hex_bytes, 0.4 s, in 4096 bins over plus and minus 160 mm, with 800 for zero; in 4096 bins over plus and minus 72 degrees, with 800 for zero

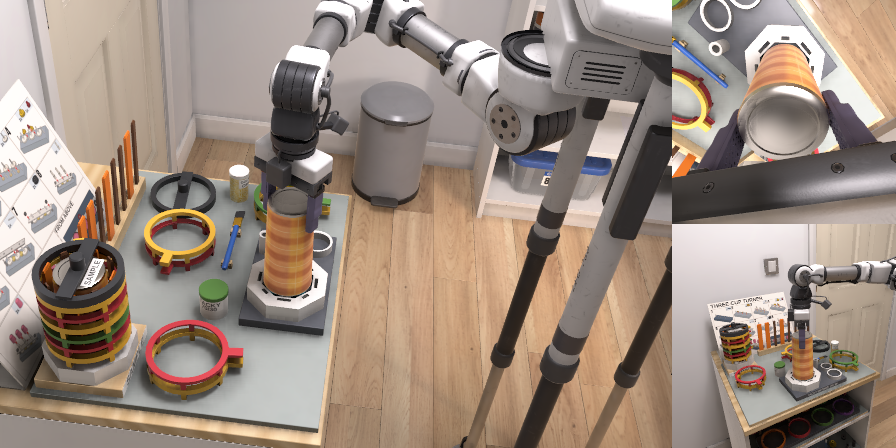R -6 798 971, 0 100 0, 82 0 -58, 72. Base. Camera 1005, 5 64 76, 100 -8 0

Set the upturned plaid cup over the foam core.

8027FD8808008008006EE800800800
